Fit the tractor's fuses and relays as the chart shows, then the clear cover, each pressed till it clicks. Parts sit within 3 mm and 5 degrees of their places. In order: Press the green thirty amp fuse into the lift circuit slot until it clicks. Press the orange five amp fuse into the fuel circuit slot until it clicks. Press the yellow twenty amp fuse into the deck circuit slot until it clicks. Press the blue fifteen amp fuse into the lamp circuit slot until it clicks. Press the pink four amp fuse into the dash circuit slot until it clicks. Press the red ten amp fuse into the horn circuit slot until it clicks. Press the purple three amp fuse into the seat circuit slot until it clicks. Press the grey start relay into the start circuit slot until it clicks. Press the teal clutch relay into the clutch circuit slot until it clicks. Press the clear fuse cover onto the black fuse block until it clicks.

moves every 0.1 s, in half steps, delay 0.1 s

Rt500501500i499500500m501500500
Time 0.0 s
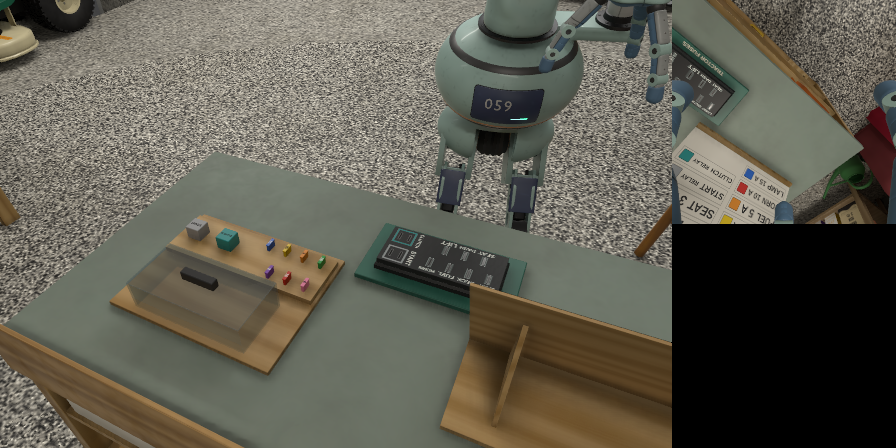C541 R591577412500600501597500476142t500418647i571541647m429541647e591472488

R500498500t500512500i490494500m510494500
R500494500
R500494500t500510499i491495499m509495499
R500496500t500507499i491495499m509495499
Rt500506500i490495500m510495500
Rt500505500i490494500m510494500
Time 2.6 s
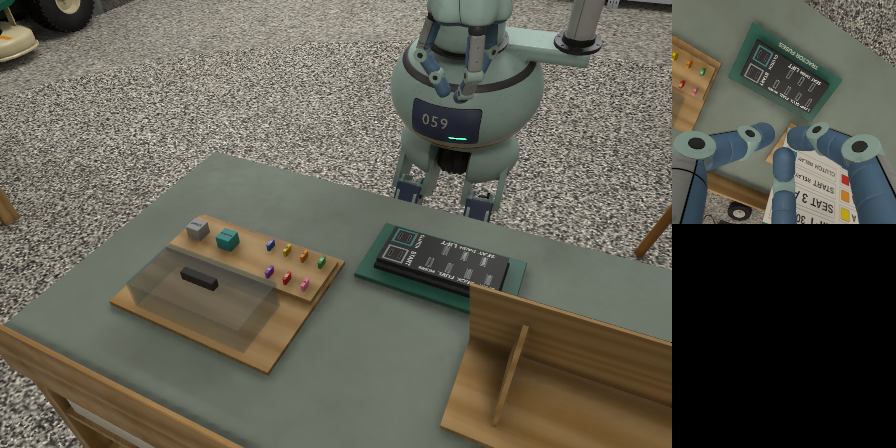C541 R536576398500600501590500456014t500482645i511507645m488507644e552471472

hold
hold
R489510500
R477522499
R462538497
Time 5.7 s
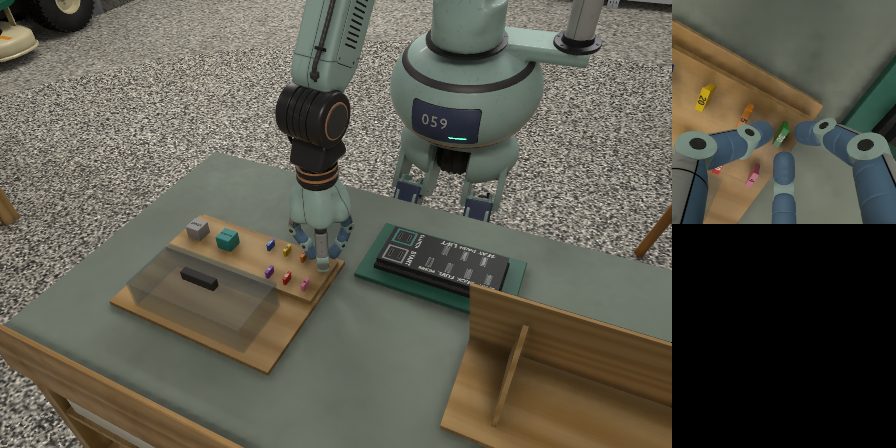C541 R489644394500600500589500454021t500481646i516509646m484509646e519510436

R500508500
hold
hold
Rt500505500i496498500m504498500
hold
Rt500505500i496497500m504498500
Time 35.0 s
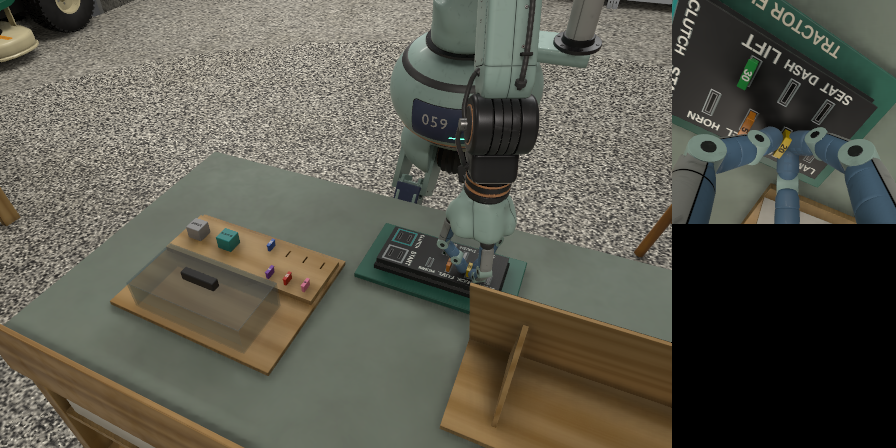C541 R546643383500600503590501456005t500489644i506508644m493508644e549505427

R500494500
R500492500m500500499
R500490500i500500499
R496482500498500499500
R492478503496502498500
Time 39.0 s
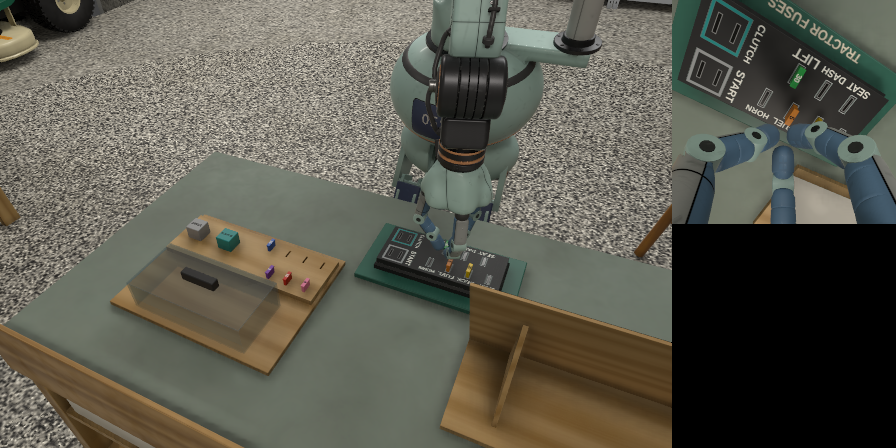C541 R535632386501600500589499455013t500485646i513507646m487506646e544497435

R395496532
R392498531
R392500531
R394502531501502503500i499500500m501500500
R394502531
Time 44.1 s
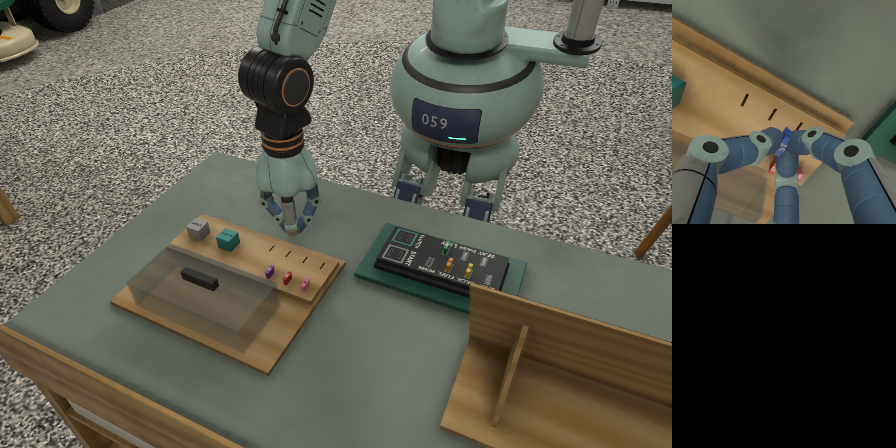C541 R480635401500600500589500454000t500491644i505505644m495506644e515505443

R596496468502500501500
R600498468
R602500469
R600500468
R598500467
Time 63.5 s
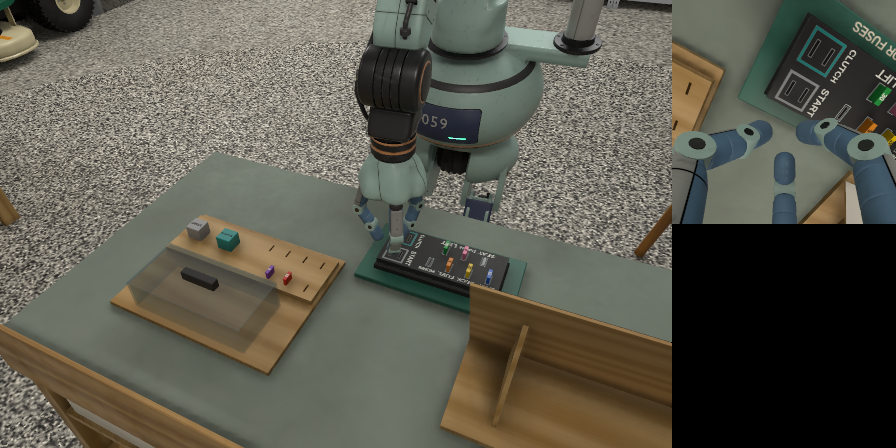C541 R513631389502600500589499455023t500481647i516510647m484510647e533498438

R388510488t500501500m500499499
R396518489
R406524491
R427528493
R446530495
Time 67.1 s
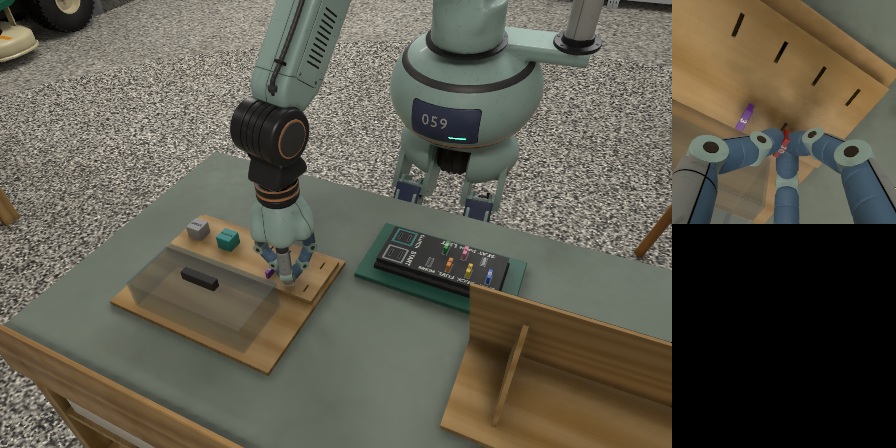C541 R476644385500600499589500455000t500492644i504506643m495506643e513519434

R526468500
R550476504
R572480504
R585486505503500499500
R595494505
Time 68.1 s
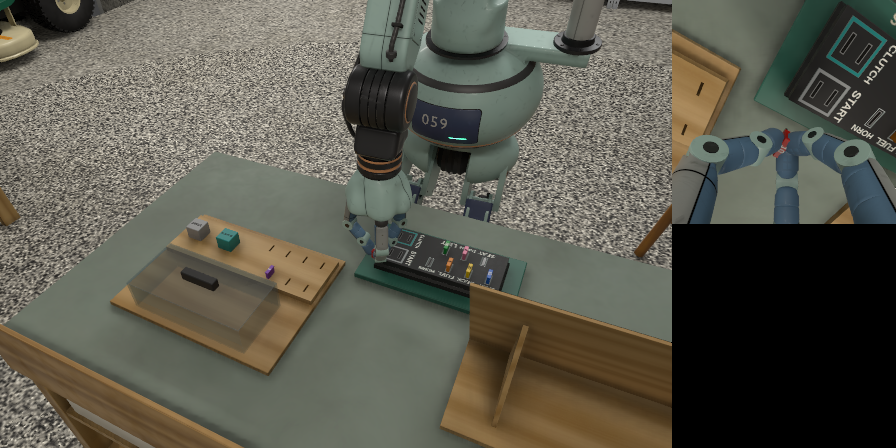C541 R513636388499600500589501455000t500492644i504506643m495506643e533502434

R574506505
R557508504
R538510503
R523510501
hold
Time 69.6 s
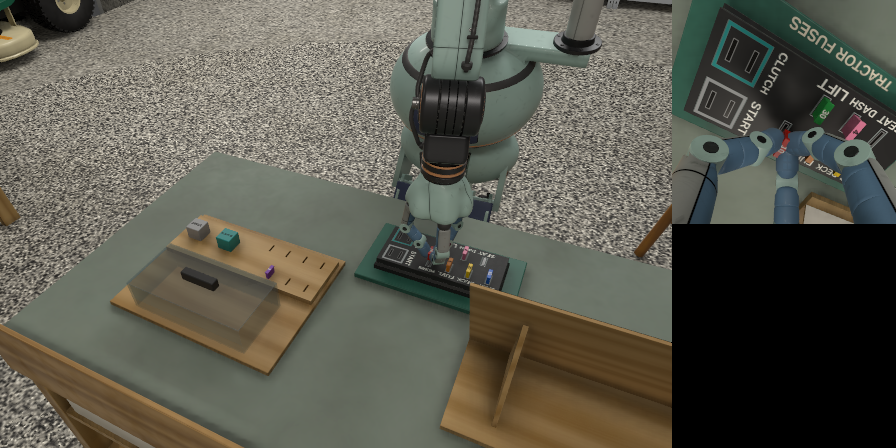C541 R532640390500600500590500456000t500492644i504506643m495506643e542502432

R500516500
R501520503t500536468
R501526503m537476452
R503524503i462475450
R503520503
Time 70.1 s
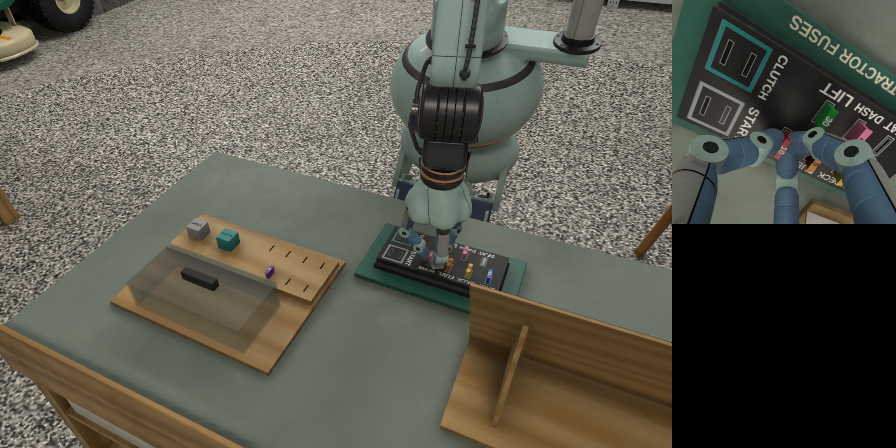C541 R532643390500600500589500455000t500492643i504506643m495506642e541503430

hold
hold
R502508501t500520487i476484479m523485480
R500498500t500501500i499500500m501500500
R500496500t500498500i501501500m499501500
R500496500t500497500i503501500m498501500
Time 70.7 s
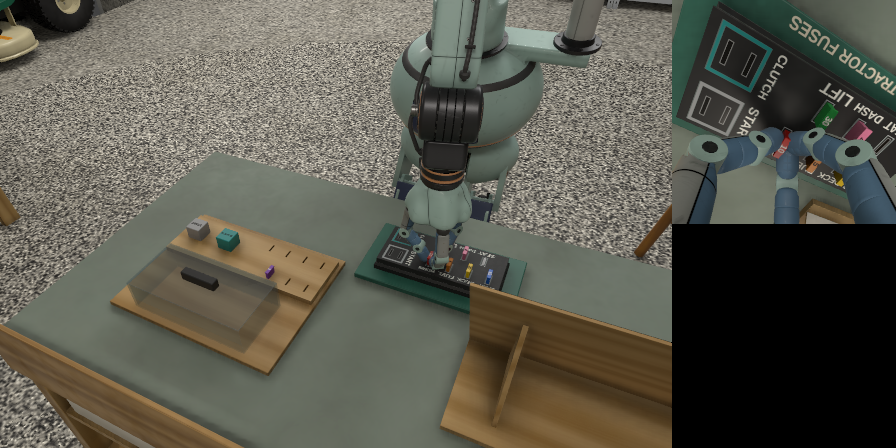C541 R532643390500600500589500455003t500490645i505507644m494507644e541503431

R501496498t500498499
R501494498i501500499
R500492500t500500499
R499488502
R496482500501500498500
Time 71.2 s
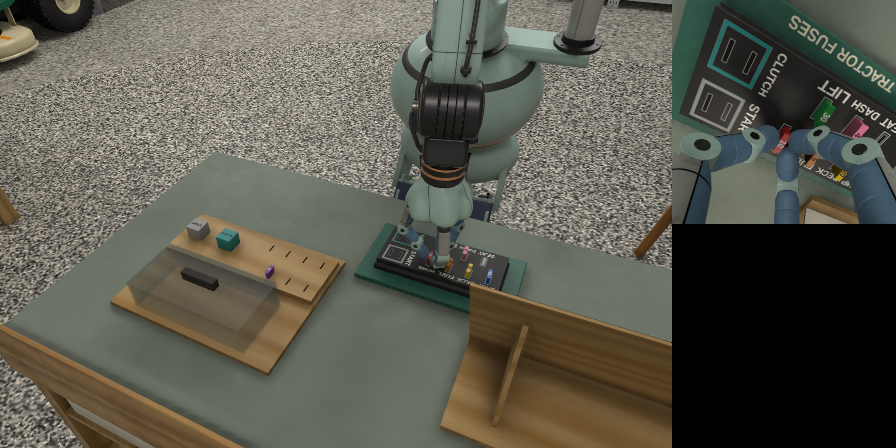C541 R532641390500600500590500455008t500487644i508508644m492508644e541502431

R493478501m500500499
R493484501501500498500t500498501i504501501m497500501
Rt500496502i506501502m495501502
Rt500495503i506501503m494501503
Rt500500502i501498502m499499502
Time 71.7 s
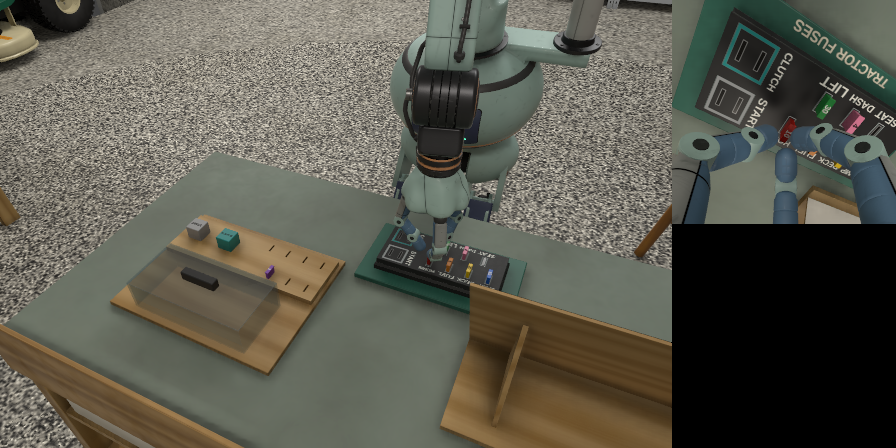C541 R531637390501600500590499455013t500485645i512509645m489508645e541500433

Rt500502501
Rt500504501i497497501m502498501
Rt500504500i496497500m503497500
Rt500505500i496497500m504497500
Rt500505500i495497500m504497500
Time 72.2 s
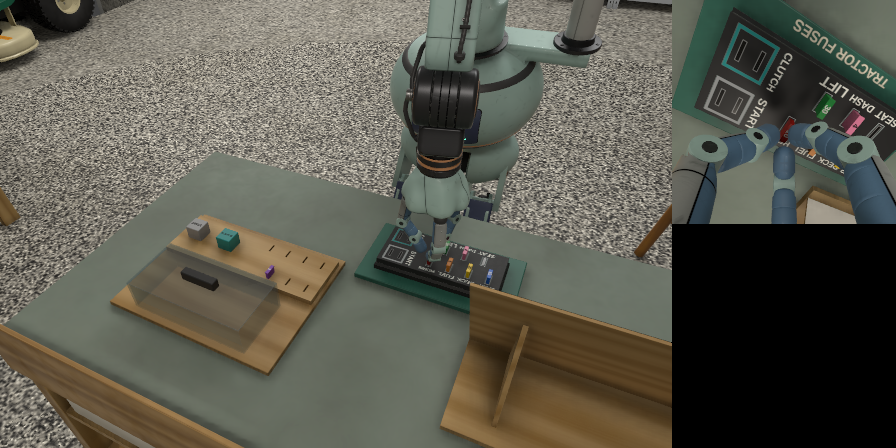C541 R531637390501600501590499455008t500488647i510506647m490506647e541500433

Rt500505500i495497500m504498500
Rt500505500i495497500m504498500
Rt500505498i493496496m506497497
R500502500i493496496
R500506500t500505497m506496497
R500512500
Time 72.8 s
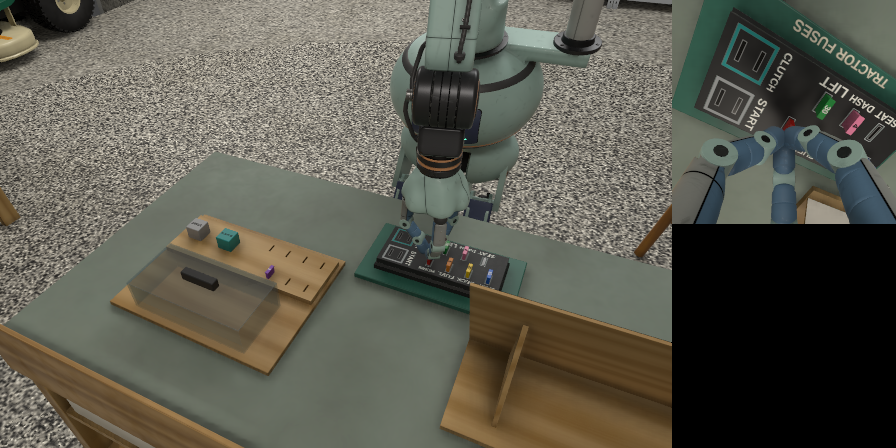C541 R531638390501600501590499455000t500493647i506504647m493504647e541500433

R502516501t500505498
R501520503m506497497
R500522504
R500522504
Rm505498498
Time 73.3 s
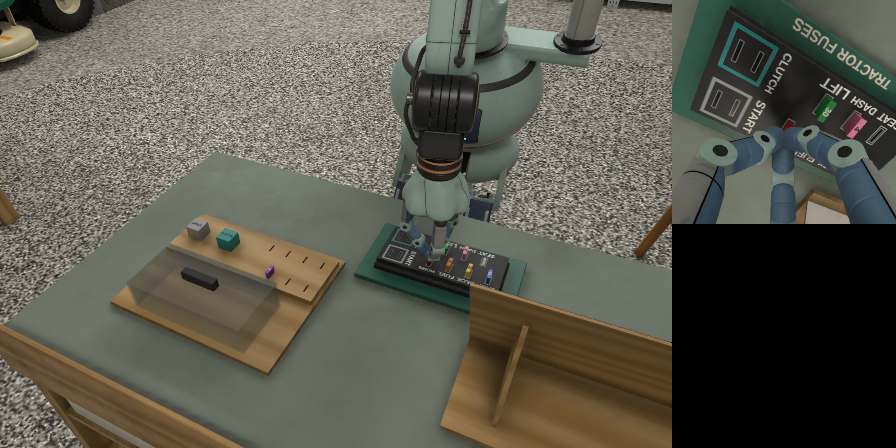C541 R531639390501600500590499455000t500492647i505503646m493503646e541501432

Rt500505497i495497498
hold
Rt500504497i496497498m504498498
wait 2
R497510501t500504498
R498498499i497498499m504498499
R498486499
R494476500
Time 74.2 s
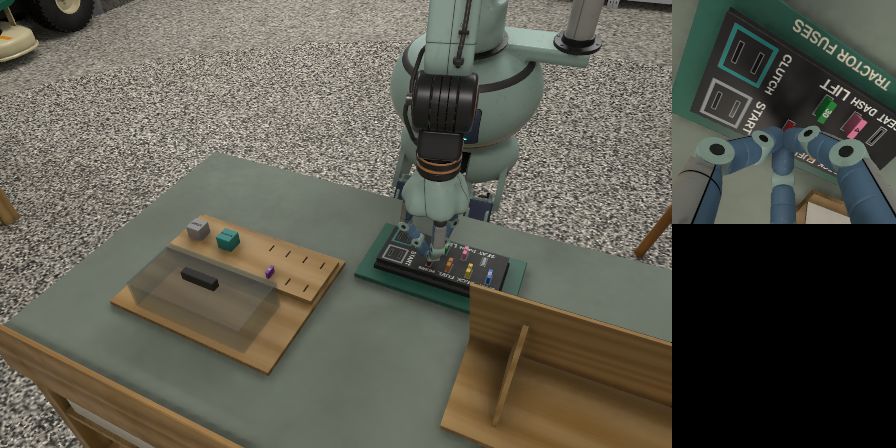C541 R531639391501600500589499455000t500492646i506503646m493503646e541501433

R476472501t500500499i500499499m500500499
R457474499499500502500t500493500i507503500m494503500
R435478499497500501500t500489500i511506500m490505500
R421482502497500501500t500490500m491505500
R409488501
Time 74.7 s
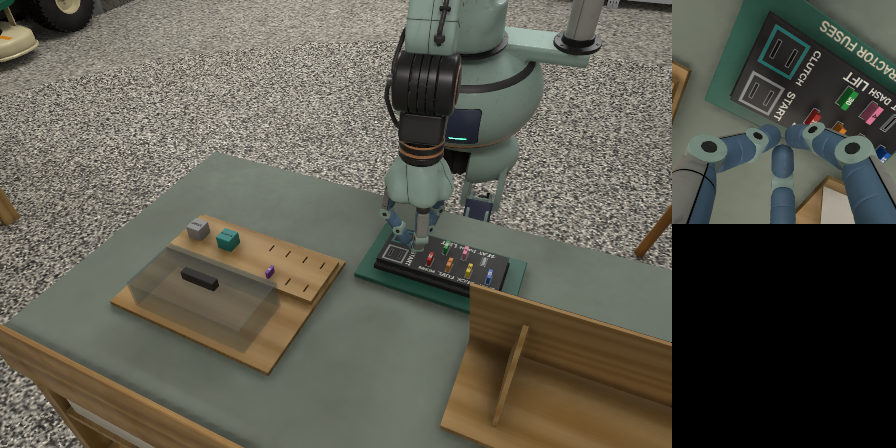C541 R523632390501600500589499455010t500486646i511506646m489505646e538497437

R400494500498502504500t500499500
R399500499497502503500
R399502499497502503500m500501501
R398508501i499500500
R400512501498500504500m501501500
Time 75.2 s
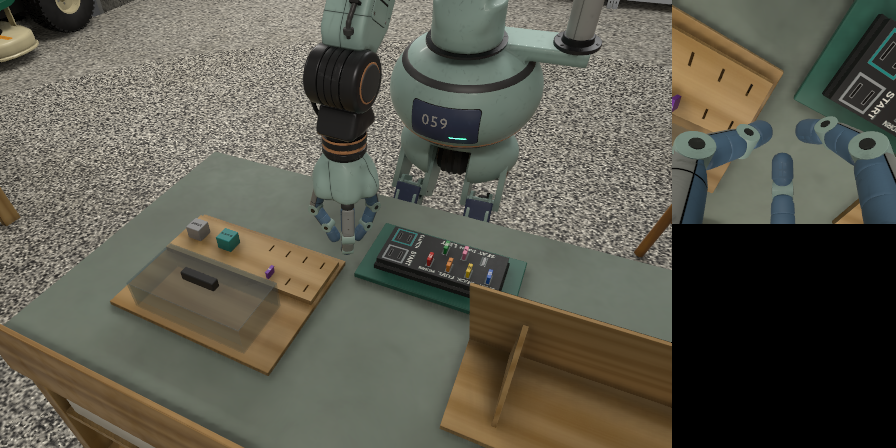C541 R496631390500600497589499454023t500481646i517509647m483509646e525501439

R407518500497500503500m501500500
R416524499
R437528500498502504500
R454528500
R472524499
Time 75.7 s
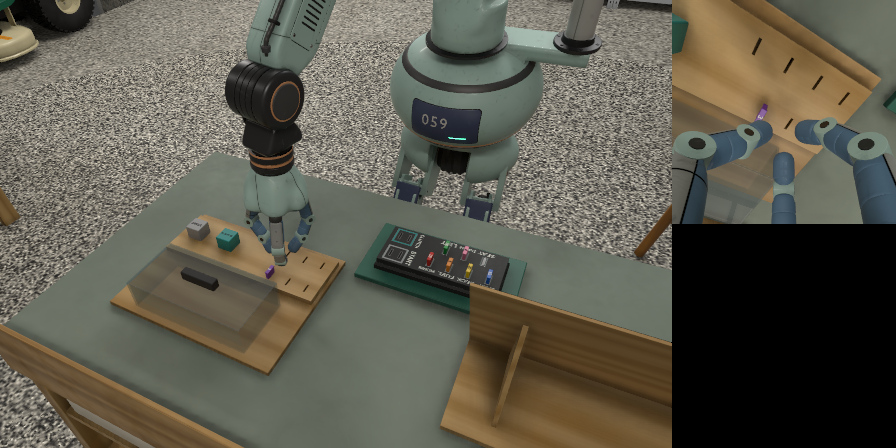C541 R472637389498600495589500454022t500481646i516509647m484509647e512513439

R487522499497500501500
R496514500
hold
hold
hold
R500510500500498500500
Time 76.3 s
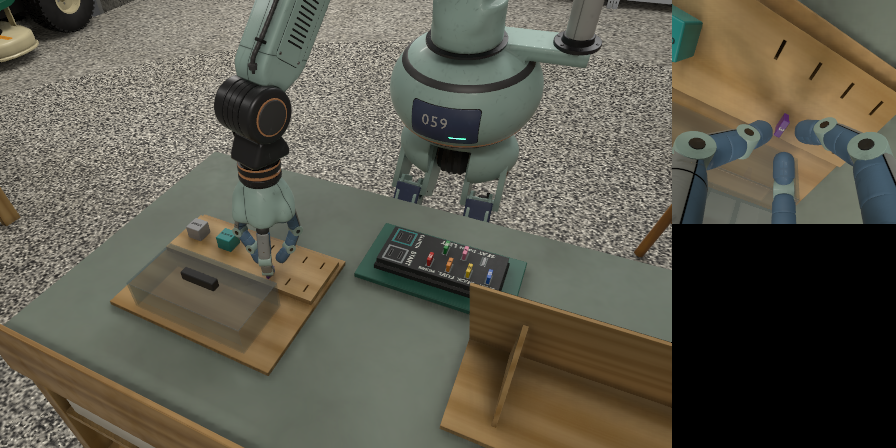C541 R469640389497600494589500454022t500481646i516509647m484509647e510515438

R500518500
R500522500
R500520500
R500516500
R500508500
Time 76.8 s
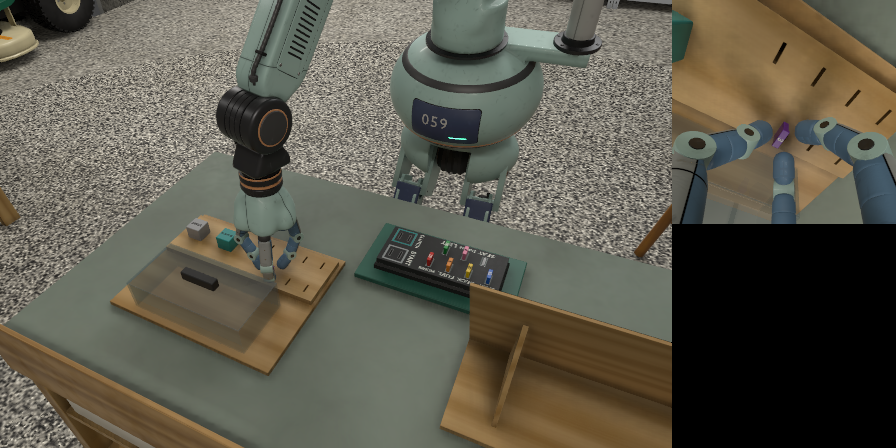C541 R469645389498600494589500454022t500481646i516509647m484509647e509518437

hold
hold
Rt500505500i496498500m505498500
hold
Rt500505500i495498500m505497500
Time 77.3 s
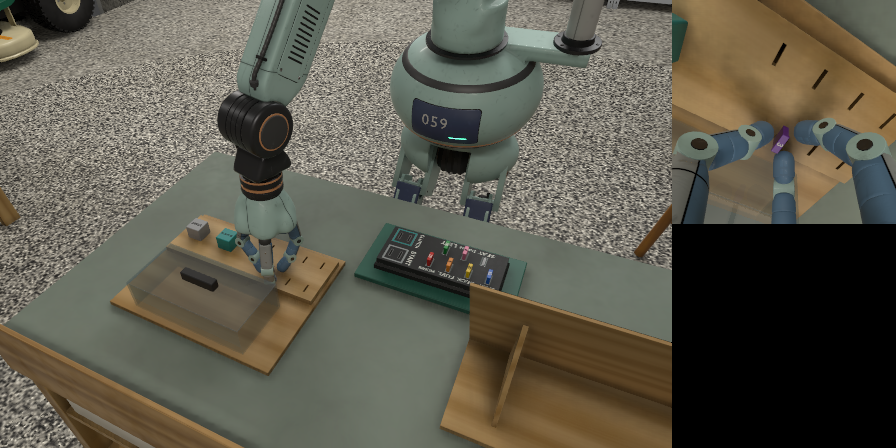C541 R469646389497600494589500454015t500485646i514508647m487508647e509518437

Rt500505500i495498500m505497500
Rt500505500i495497500m505497500
Rt500499500i498498500m505497500
Rt500509495i489493493m511493493
Rt500526482i470482473m530482473
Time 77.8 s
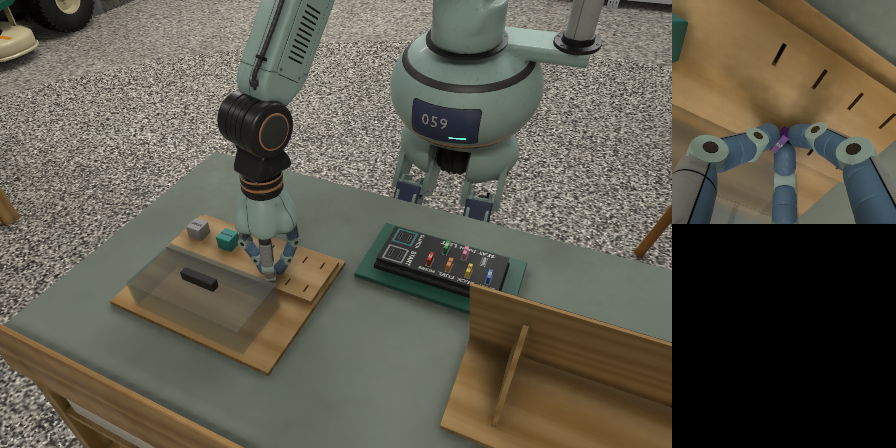C541 R469646389497600494589500454007t500487647i510506647m492505648e509518437

Rt500539468i460476452m539476451
Rt500539465i460476447m540476445
Rt500534472i463477456m536477454
Rt500529478i467479465m532478463
Rt500527481i469480469m531479467
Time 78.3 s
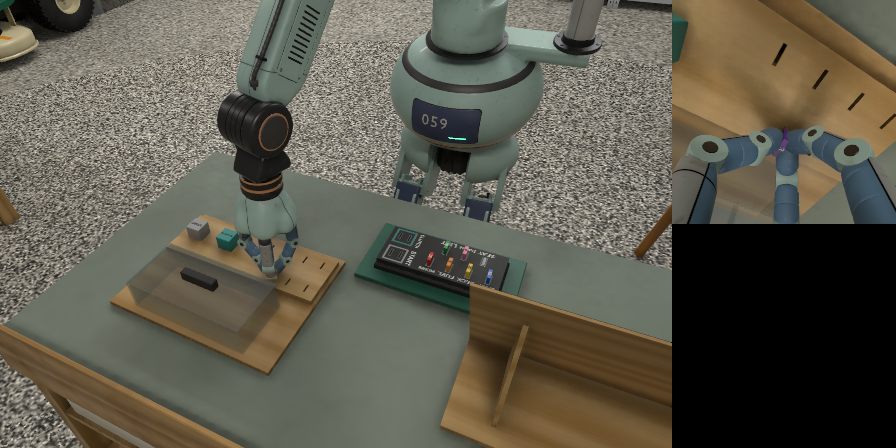C541 R469646389497600494589500454000t500491644i505505644m496505644e509518437

hold
hold
R500490500
R500480500t500528480
R503470499
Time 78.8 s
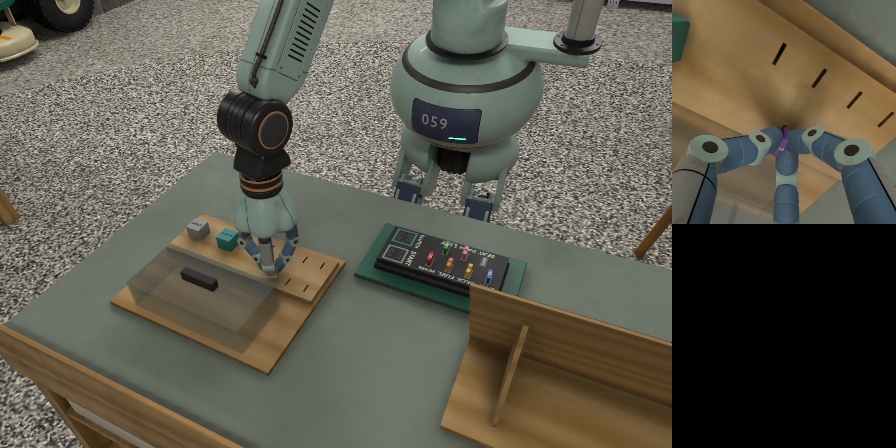C541 R469644389497600494589500454000t500491645i506505644m496505644e509518437

R509464499
R530464500
R554468501
R574476499502498501500
R590482498
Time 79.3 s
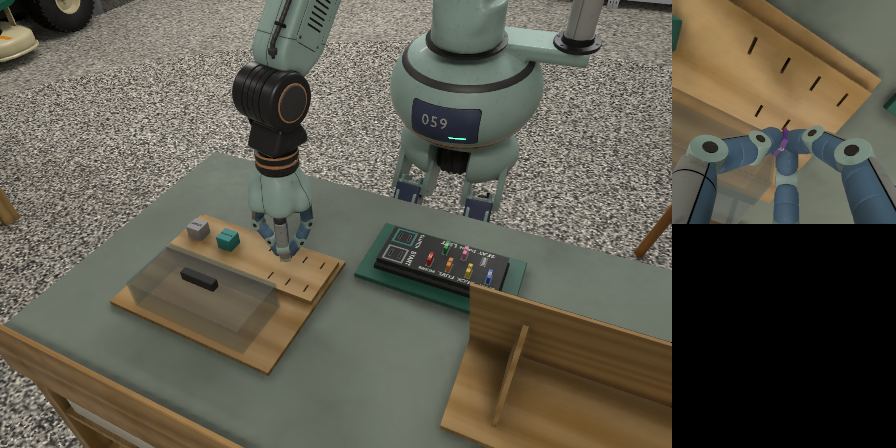C541 R477635389497600494589500454000t500491644i506505644m496505644e514510439

R603488498
R611494499
R613498500
R613500500501500498500
R614500498t500530478i467479465m532478463
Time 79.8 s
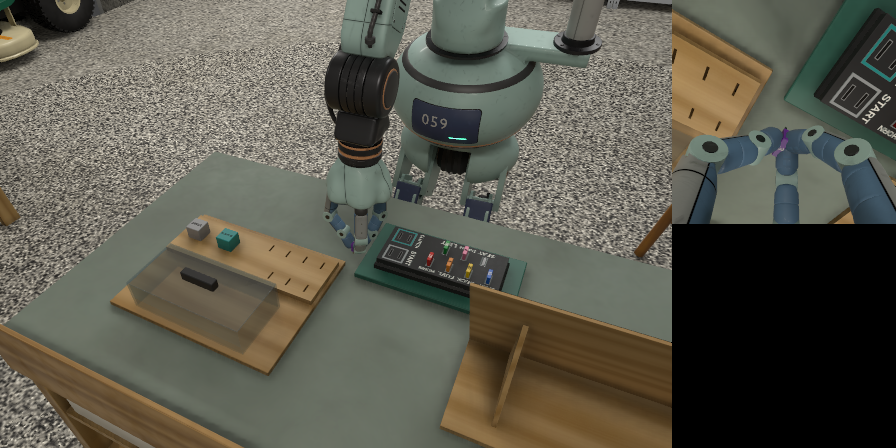C541 R509633389496600495589501455000t500491644i506505644m496505644e532499438

R614500498
R614500498t500528480i469480468m531479467
R611502499
R605504498t500529478i467479465m532478463
R596508499
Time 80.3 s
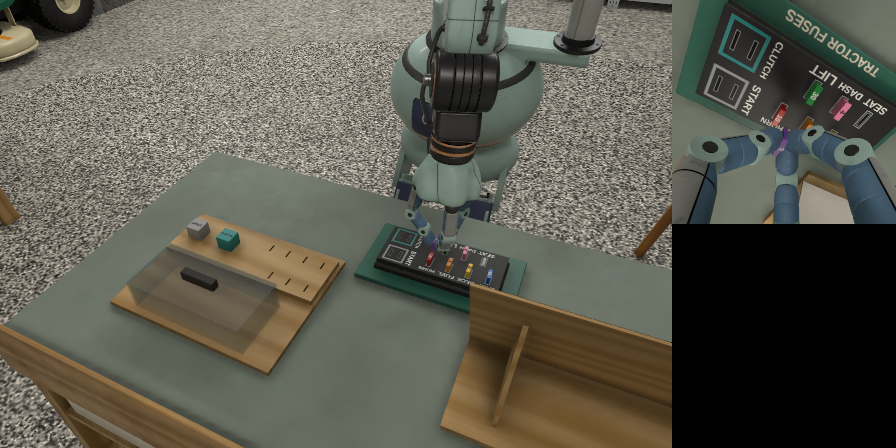C541 R536633389496600495589501455000t500491644i506505644m496505644e544496436

R581512499501498498500t500528480i469480468m531479467
R563514500
R541516500
R522516500
R508510501
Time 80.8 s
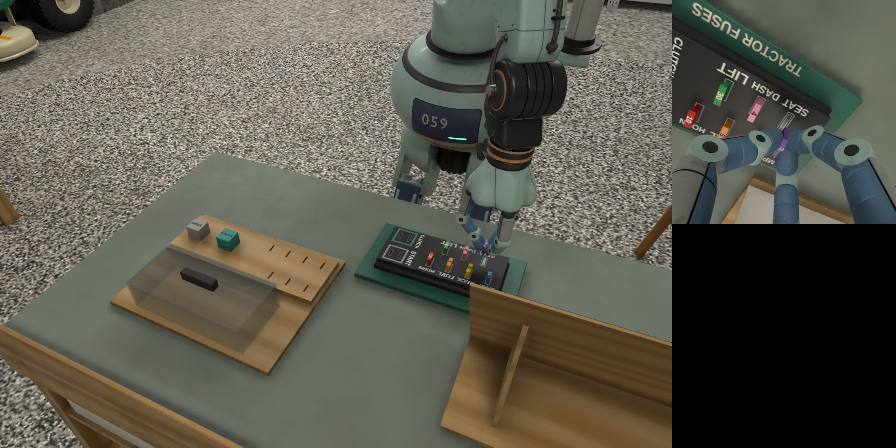C541 R553637390497600496590501456000t500491644i506505644m496505644e554497433

R503504499
hold
hold
R497508501500502500500
R497516501499504502500
R497516501
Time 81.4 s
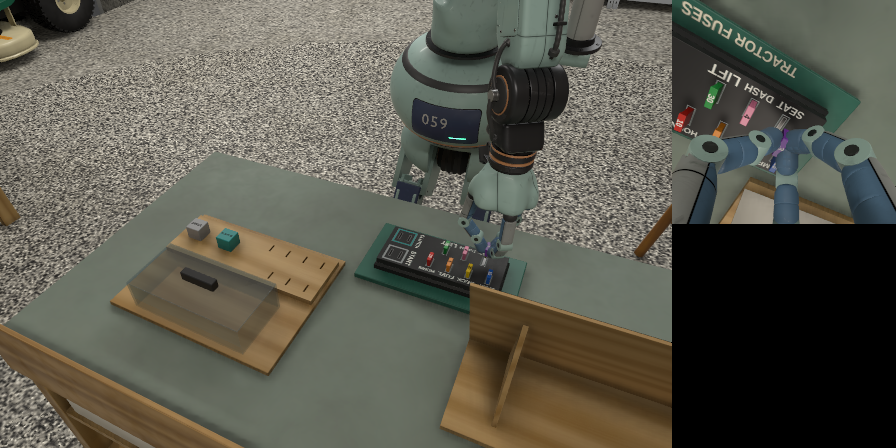C541 R554638390497600496589501455000t500491644i506505644m496505644e554498432

R500512500
R500512500
R500516500
R501520503t500529478i467479465m532478463
R500526504t500533474i464478459m535477457
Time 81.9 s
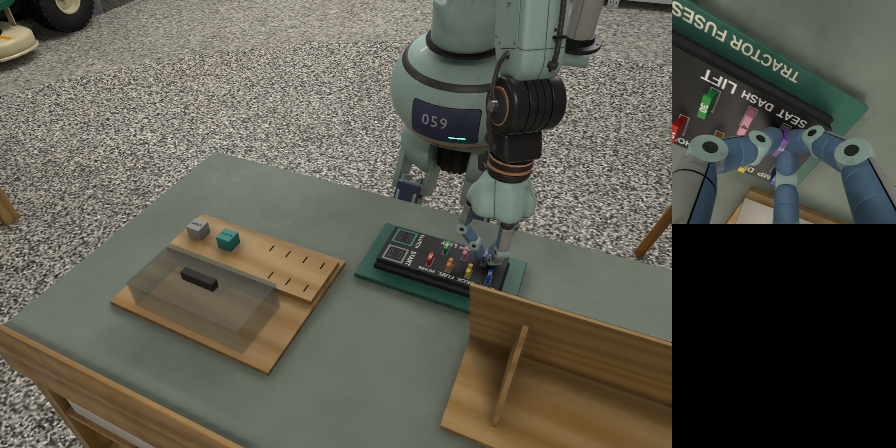C541 R554642390496600495589501454000t500491644i506505644m496505644e555501430

Rt500536469i462476452m538476450
R500520504501500498500t500536468i461475449m539475447
hold
hold
R502508501t500529478i467479465m533478463
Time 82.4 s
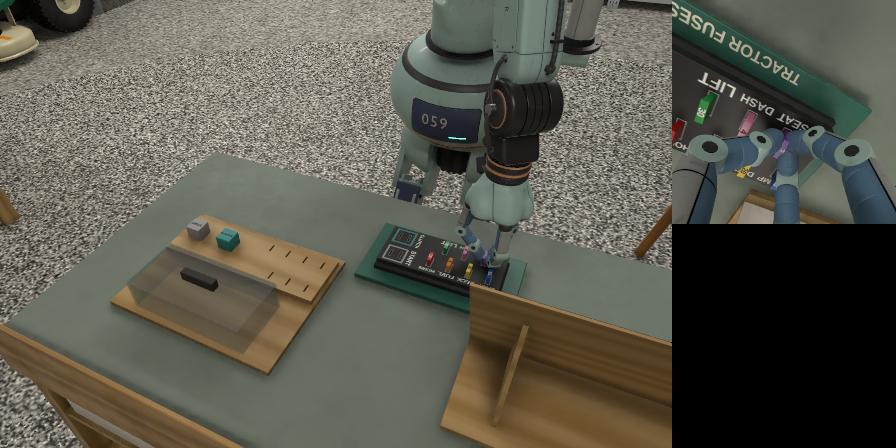C541 R554643390496600495589501454000t500492643i505505643m496505644e554501429

R502498501t500511494i486491491m514491490
R502494501t500499500i500501500m499500500
R500494500t500498500i502502500m498502500
R500494500t500497499i503502499m497502499
R500494500i502501499
